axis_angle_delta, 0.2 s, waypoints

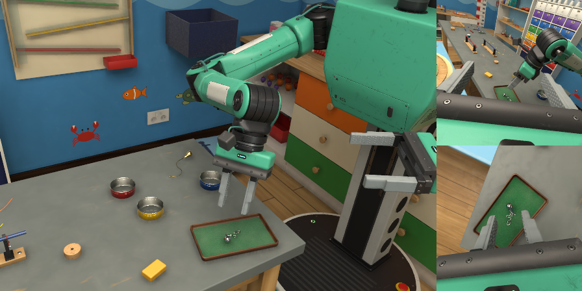R 643 58 874, 29 15 -95, 48 -88 1, 40. L 531 239 1046, 73 -68 -7, -67 -73 7, 110. Camera 1083 518 1386, -55 -66 -51, -79 61 7

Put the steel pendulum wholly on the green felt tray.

done
